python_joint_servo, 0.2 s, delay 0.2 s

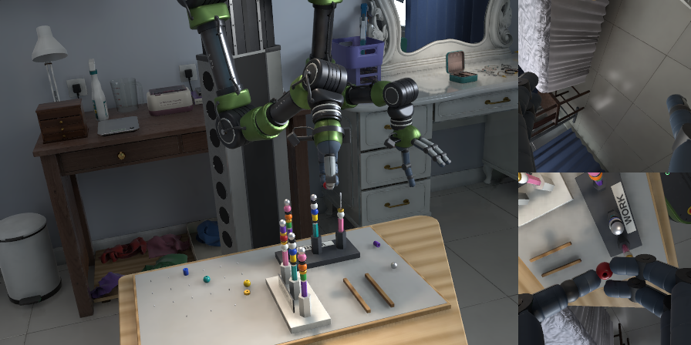R joints -6 9 115 -28 -93 -144, 536 -228 194, 0 -1 -100, -77 64 -1, 5, tips 0 -12 129, 12 13 131, -12 6 129. L joints 0 -18 119 -2 -100 -3, 438 224 68, 66 0 -76, -75 6 -65, 126, tips 0 75 145, 12 -74 147, -12 -74 147. Torso joints 641. Base. Camera 1346 -957 670, -77 52 -37, 59 81 -9
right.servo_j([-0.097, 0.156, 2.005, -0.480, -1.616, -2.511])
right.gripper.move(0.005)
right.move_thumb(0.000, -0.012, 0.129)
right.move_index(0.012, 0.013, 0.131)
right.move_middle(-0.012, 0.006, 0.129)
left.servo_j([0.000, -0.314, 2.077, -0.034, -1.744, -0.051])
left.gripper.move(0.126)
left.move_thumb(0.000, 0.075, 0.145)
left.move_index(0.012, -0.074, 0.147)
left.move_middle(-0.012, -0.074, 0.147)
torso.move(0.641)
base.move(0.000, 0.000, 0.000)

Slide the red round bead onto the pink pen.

right.servo_j([-0.220, 0.138, 1.982, -0.509, -1.605, -2.447])
right.gripper.move(0.000)
right.move_thumb(0.000, -0.010, 0.128)
right.move_index(0.012, 0.007, 0.128)
right.move_middle(-0.012, 0.006, 0.130)
